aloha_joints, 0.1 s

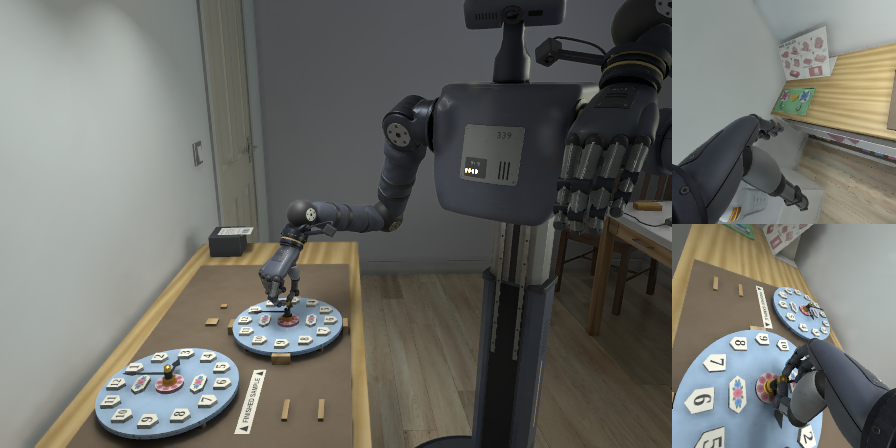R joints -25 24 25 124 42 -70 -9, 365 -368 84, 0 8 -100, 100 7 1, 2, tips 18 34 106, 18 57 108, 7 44 64, -10 42 58, -22 41 52. L joints 89 64 -55 122 76 -98 52, 476 268 456, 0 0 -100, -100 0 0, 96, tips 15 12 123, 21 -106 124, 4 -106 125, -12 -107 122, -28 -104 102. Torso joints 807. Base. Camera 1042 403 607, -71 -64 -30, -66 75 -2
[1.548, 1.109, -0.953, 2.123, 1.332, -1.718, 0.906, 1.00, 0.015, 0.012, 0.123, 0.021, -0.106, 0.124, 0.004, -0.106, 0.125, -0.012, -0.107, 0.122, -0.028, -0.104, 0.102, -0.431, 0.414, 0.432, 2.158, 0.734, -1.215, -0.152, 0.02, 0.018, 0.034, 0.106, 0.018, 0.057, 0.108, 0.007, 0.044, 0.064, -0.010, 0.042, 0.058, -0.022, 0.041, 0.052, 0.807, 0.000, 0.000, 0.000]

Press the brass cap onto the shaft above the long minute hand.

[1.548, 1.109, -0.953, 2.123, 1.332, -1.718, 0.906, 1.00, 0.015, 0.012, 0.123, 0.021, -0.106, 0.124, 0.004, -0.106, 0.125, -0.012, -0.107, 0.122, -0.028, -0.104, 0.102, -0.433, 0.414, 0.433, 2.154, 0.736, -1.211, -0.155, 0.00, 0.018, 0.036, 0.105, 0.020, 0.054, 0.106, 0.007, 0.044, 0.064, -0.010, 0.041, 0.058, -0.021, 0.041, 0.052, 0.807, 0.000, 0.000, 0.000]
